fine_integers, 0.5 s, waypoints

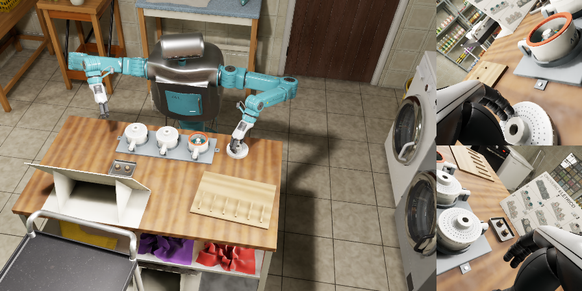R 508 -300 151, 0 0 -100, 90 43 0, 46, tips 15 16 124, 21 77 125, 4 77 125. L 515 330 34, 0 0 -100, -91 42 0, 52, tips 15 -13 124, 21 -80 125, 4 -81 125. Base. Camera 1863 406 1418, -69 -9 -72, -15 99 2
50843,-29974,15112,16787,26550,47,4618,1466,1604,12418,2146,7727,12499,436,7717,12510,51544,32981,3446,-16895,26466,17,5222,1534,-1324,12407,2114,-8021,12501,441,-8072,12479,0,0,0

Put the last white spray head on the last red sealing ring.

50847,-29970,15107,16785,26552,43,4579,1488,1643,12377,2110,7789,12506,435,7750,12504,51521,32982,3395,-16865,26477,3,2781,1539,-2692,12410,2113,-6721,12504,442,-6850,12480,4,17,0
